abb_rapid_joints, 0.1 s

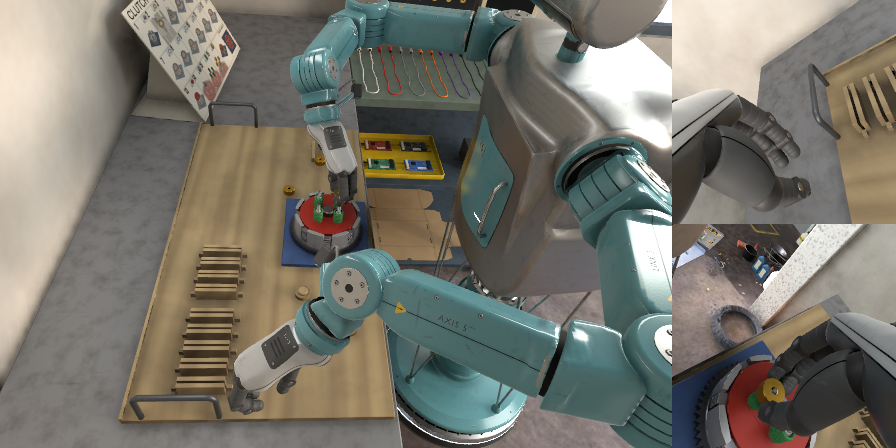R joints 97 21 -87 94 112 -65 -41, 430 24 961, -2 -2 -100, -32 95 -1, 18, tips 15 29 125, 24 64 126, 6 60 125. L joints 128 71 -123 108 62 -65 69, 538 419 970, 0 0 -100, -91 -42 0, 21, tips 15 -29 125, 23 -64 126, 7 -65 126. Torso joints 262. Base. Camera 508 676 1552, -8 -69 -72, -100 4 8
T_ROB_R: MoveAbsJ [96.5,21.2,-86.7,93.6,111.7,-64.6,-41.2], vmax, fine, tool0;
T_ROB_R: g_MoveTo 18.0;
T_ROB_R: Set_thumb [14.7,29.2,124.6];
T_ROB_R: Set_index [23.8,64.4,125.8];
T_ROB_R: Set_middle [6.4,60.1,124.7];
T_ROB_L: MoveAbsJ [127.9,71.2,-123.2,108.3,61.8,-64.9,69.0], vmax, fine, tool0;
T_ROB_L: g_MoveTo 20.8;
T_ROB_L: Set_thumb [15.1,-28.7,124.8];
T_ROB_L: Set_index [23.4,-64.4,125.8];
T_ROB_L: Set_middle [6.9,-64.7,125.6];
Set_torso [261.8];
Set_base [0.0,0.0,0.0];

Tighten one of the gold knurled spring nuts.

T_ROB_R: MoveAbsJ [100.9,25.6,-92.0,105.0,97.1,-53.4,-8.7], vmax, fine, tool0;
T_ROB_R: g_MoveTo 2.3;
T_ROB_R: Set_thumb [16.7,42.2,120.6];
T_ROB_R: Set_index [22.9,57.4,123.7];
T_ROB_R: Set_middle [6.4,57.1,122.6];
T_ROB_L: g_MoveTo 21.2;
T_ROB_L: Set_thumb [15.1,-28.9,124.8];
T_ROB_L: Set_middle [6.9,-63.9,125.5];
Set_base [-0.1,0.0,0.0];
